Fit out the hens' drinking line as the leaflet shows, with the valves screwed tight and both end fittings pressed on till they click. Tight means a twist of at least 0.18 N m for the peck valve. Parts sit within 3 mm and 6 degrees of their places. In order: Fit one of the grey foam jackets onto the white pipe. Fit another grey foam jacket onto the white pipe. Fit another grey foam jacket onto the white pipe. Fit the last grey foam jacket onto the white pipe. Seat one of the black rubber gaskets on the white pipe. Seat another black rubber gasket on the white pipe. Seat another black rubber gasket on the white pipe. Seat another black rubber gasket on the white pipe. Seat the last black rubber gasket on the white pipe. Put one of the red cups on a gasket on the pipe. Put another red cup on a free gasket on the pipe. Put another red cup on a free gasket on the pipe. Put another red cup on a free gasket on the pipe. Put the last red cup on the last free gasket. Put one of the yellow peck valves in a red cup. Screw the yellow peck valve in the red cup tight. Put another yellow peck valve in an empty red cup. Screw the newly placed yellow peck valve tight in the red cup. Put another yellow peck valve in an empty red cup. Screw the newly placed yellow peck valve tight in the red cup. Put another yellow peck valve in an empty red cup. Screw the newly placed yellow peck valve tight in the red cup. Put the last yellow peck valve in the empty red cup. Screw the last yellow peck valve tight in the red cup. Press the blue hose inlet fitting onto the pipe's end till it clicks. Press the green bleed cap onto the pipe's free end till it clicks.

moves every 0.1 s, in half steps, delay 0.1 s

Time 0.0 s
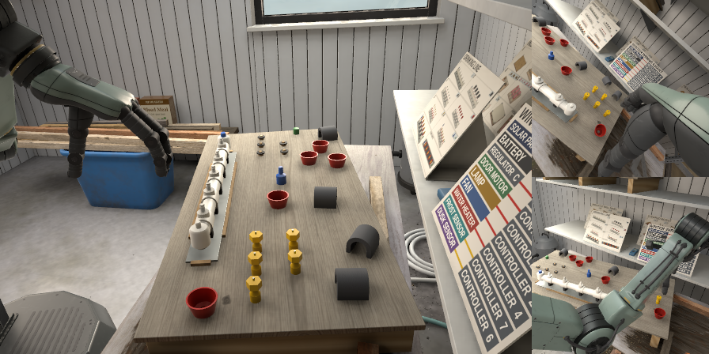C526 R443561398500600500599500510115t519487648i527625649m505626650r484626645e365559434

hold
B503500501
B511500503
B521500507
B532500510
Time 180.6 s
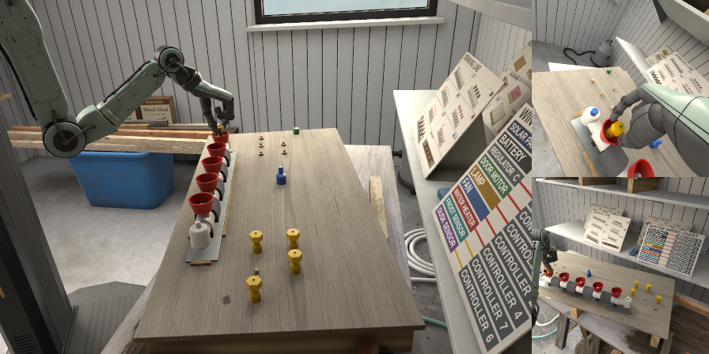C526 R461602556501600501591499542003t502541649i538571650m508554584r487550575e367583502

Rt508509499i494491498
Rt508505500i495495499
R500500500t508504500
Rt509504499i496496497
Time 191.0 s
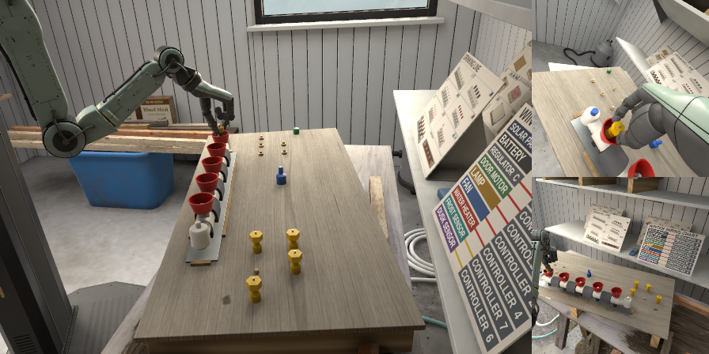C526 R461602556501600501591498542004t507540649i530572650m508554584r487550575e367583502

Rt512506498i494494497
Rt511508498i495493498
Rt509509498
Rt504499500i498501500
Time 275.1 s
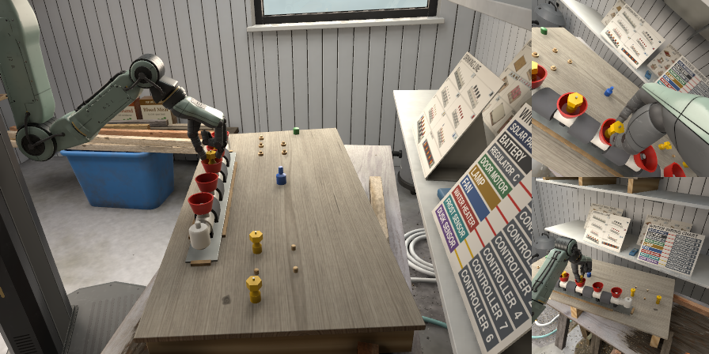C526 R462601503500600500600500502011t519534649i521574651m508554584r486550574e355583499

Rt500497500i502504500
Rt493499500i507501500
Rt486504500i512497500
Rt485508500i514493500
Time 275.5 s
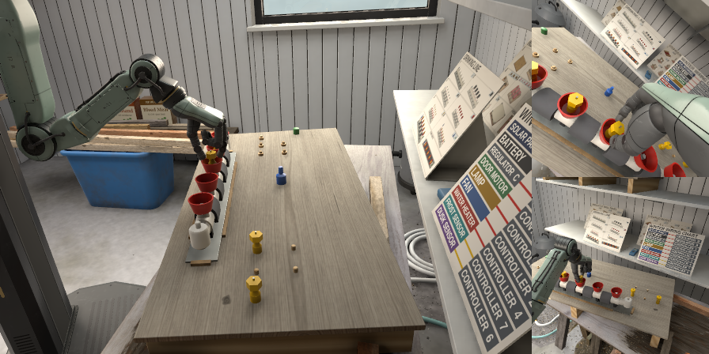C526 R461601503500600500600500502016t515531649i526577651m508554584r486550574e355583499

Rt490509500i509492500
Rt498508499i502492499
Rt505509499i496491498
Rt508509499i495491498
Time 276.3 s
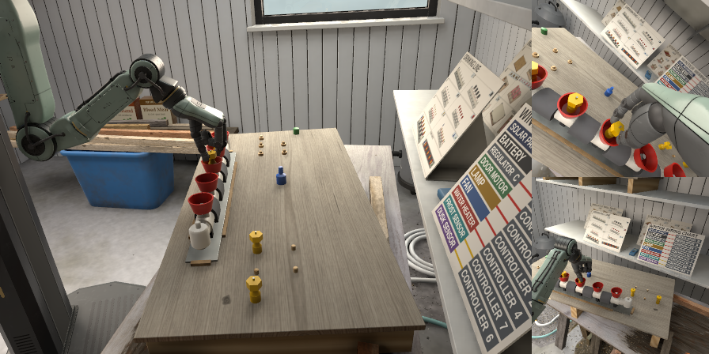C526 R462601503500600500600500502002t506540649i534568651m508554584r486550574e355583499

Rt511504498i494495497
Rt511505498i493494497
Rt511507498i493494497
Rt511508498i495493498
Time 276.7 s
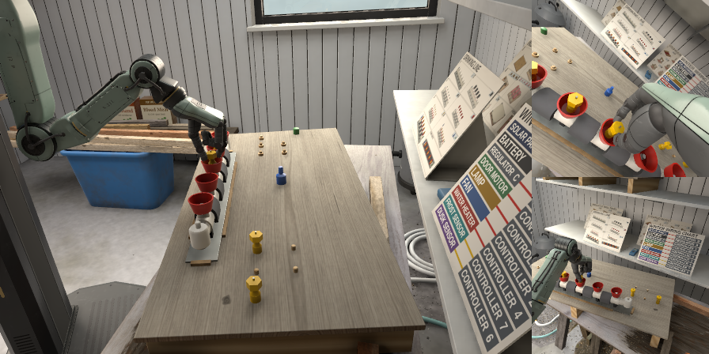C526 R462602503500600500600500502009t513535649i527572650m508554584r486550574e355583499

Ri497492498
Rt505500500i498501500
Rt503497500i499504500
Rt501496500i500504500
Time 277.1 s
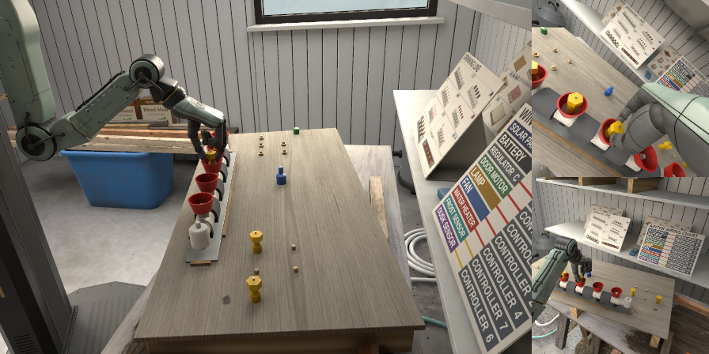C526 R462601503500600500600500502012t519533649i521575651m508554584r486550574e355583499

Rt496498500i505502500
Rt489502500i511499500
Rt485506500i514494500
Rt487508499i512492499
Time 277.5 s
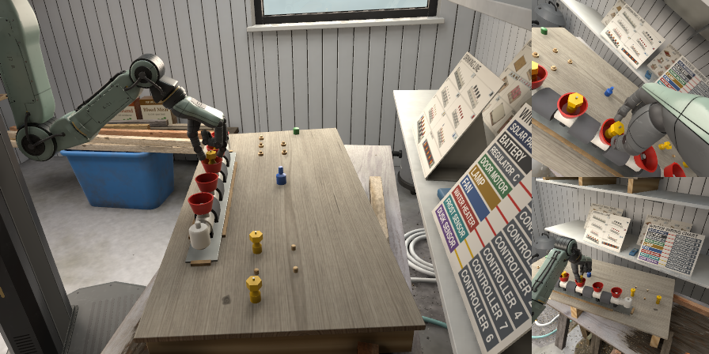C526 R462601503500600500600500502014t512532649i530577651m508554584r486550574e355583499

Rt494508499i504492499
Rt502509500i498492499
Rt507510499i494491498
Rt508506500
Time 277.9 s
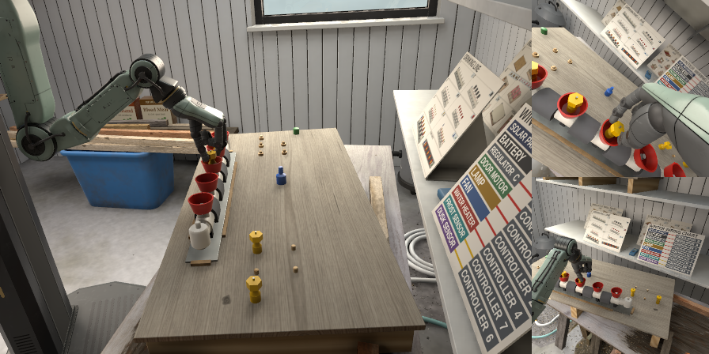C526 R462601503500600500600500502000t504541649i536567650m508554584r486550574e355583499

Rt508505500i496494498
Rt509504500i496495498
Rt509504499i494495498
Rt510504498i493495497
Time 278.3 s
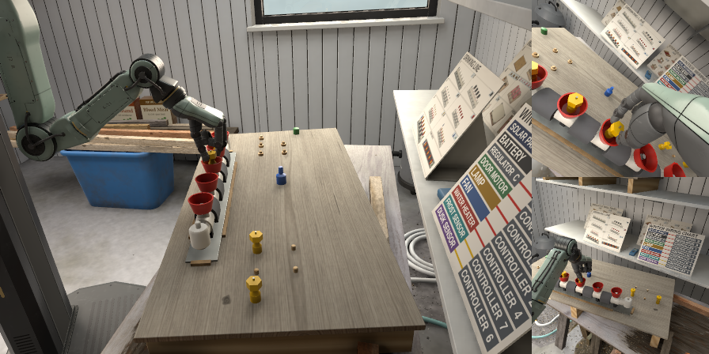C526 R462601503500600500600500502002t507540649i534569651m508554584r486550574e355583499

Rt511505498i493495497
Rt511506498i494494497
Rt511508498i495493498
Rt510509498i496492498
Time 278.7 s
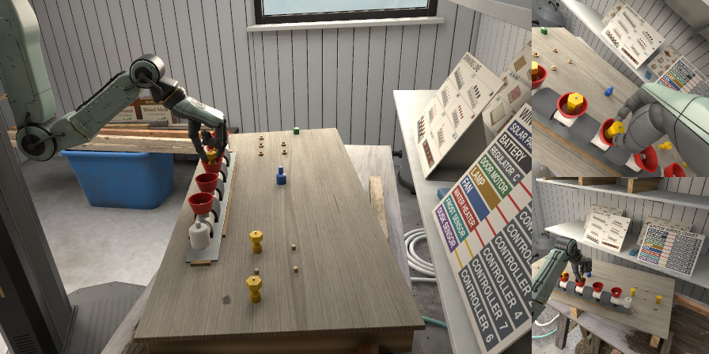C526 R462602503500600500600500502009t514535649i525573650m508554584r486550574e355583499

Rt505500500i497500500
Rt503498499i499503499
Rt502496499i500504499
Rt498498500i502503500
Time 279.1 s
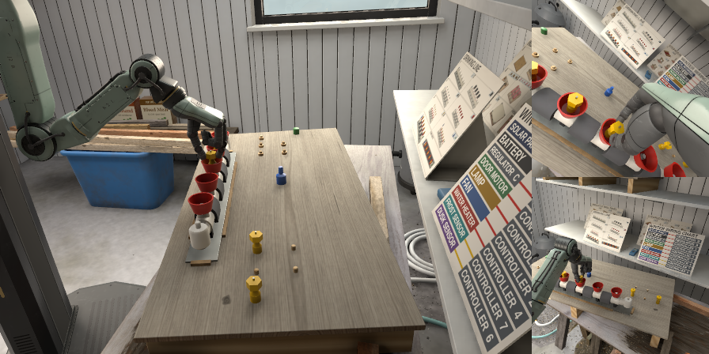C526 R461601503500600500600500502013t520532649i521576650m508554584r486550574e355583499

Rt491500500i508500500
Rt486505500i514496500
Rt486508500i514493500
Rt492508500i508492500
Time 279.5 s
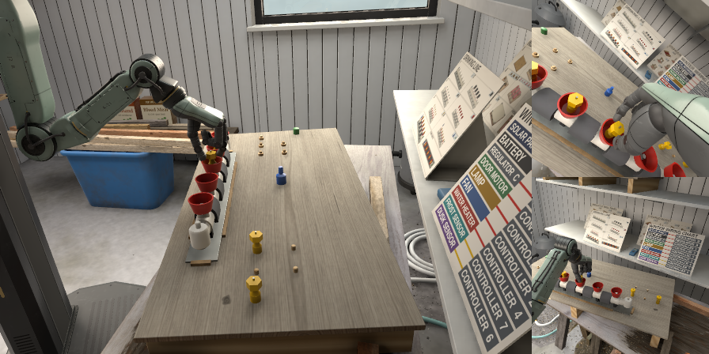C526 R462601503500600500600500502012t508533649i533575650m508554584r486550574e355583499

Rt499508500i500492499
Rt506509499i495491498
Rt507509499i494491498
Rt508505500i496494499
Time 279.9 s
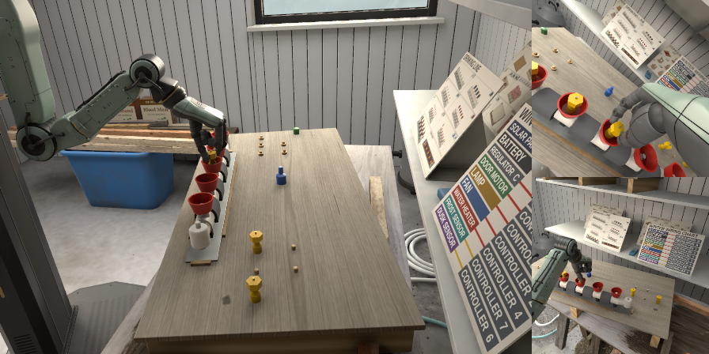C526 R462601503500600500600500502000t505542648i536567650m508554584r486550574e355583499

Rt508504500i496495498
Rt509504499i495495497
R500502500t510504499i494495497
Rt511505498i494495497
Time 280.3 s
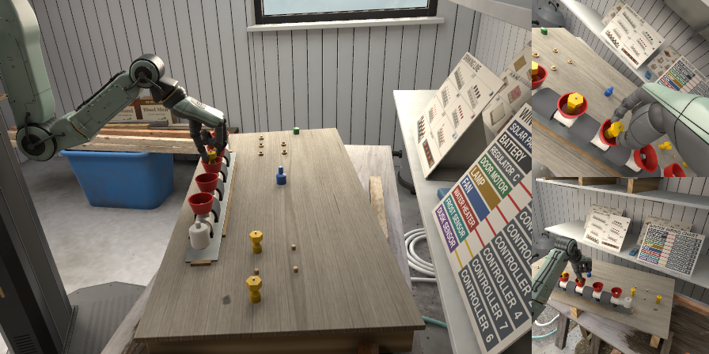C526 R462601503500600500600500502003t508539649i533569650m508554584r486550574e355583499

Rt511506498i493495497
Rt511507498i493494498
Rt511508498i495493498
hold
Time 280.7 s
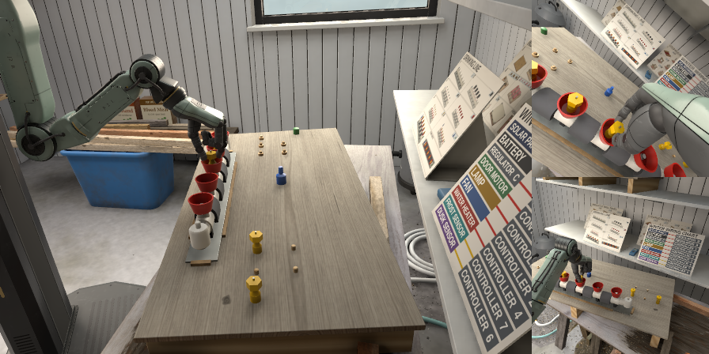C526 R462602503500600500600500502010t516534649i524573650m508554584r486550574e355583499

Rt503499500i498501500
Rt502496500i499504500
Rt500497500i500504500
Rt495499500i506502500
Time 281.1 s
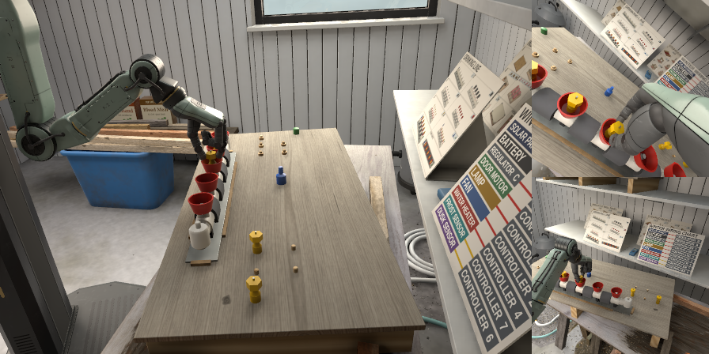C526 R462602503500600500600500502015t520531649i521576650m508554584r486550574e355583499

Rt488503500i512498500
Rt485507500i514494500
Rt489509499i511492499
Rt496508499i503492499
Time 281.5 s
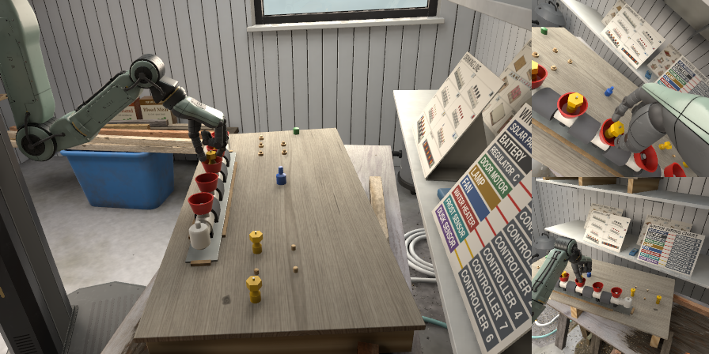C526 R462602503500600500600500502009t505535649i536573651m508554584r486550574e355583499

Rt504509499i497491498
Rt507509499i494491498
Rt508506500i495494499
Rt508505500
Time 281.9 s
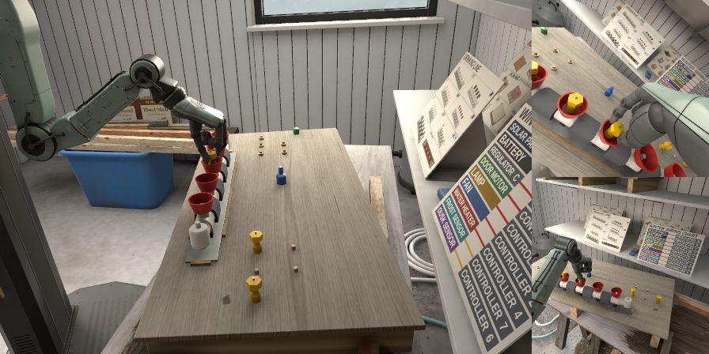C526 R462602503500600500600500502000t505542648i535567650m508554584r486550574e355583499

Rt509504500i496495498
Rt510504499i495495497
Rt511505498i494495497
Rt511505498i493495497
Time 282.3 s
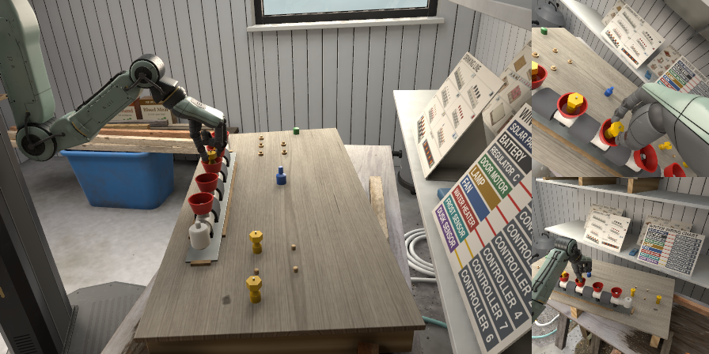C526 R462602503500600500600500502005t509538649i532570650m508554584r486550574e355583499

Rt511506498i493494497
Rt510508498i494493498
Rt509509498
Rt505500500i498501500
